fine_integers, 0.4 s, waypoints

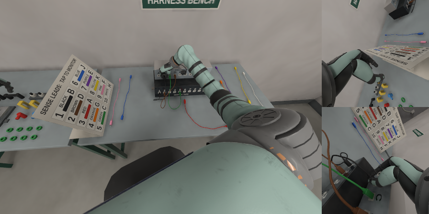R 549 -299 152, 18 -9 -98, 45 89 0, 1, tips 14 29 105, 15 48 106, 5 38 53. L 499 326 353, 17 18 -97, -72 70 0, 15, tips 13 -20 104, 13 -59 105, 5 -36 62. Base. Head -26 55. Camera 71 -31 627, 49 -25 -83, -44 -90 1
54932,-29859,15249,6808,28601,-737,133,1390,2893,10450,1468,4797,10578,549,3775,5295,49865,32635,35266,-11314,26764,1429,1494,1336,-1978,10393,1285,-5864,10522,534,-3599,6234,0,0,0,-4577,9602

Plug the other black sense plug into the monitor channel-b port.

55412,-30197,15109,6603,28622,-731,24,1797,5593,9150,1868,1996,9078,549,3776,5284,49955,32627,35206,-11347,26826,1345,1521,1288,-1916,10465,1327,-5822,10535,529,-3662,6208,-8,-13,-8,-4687,9586
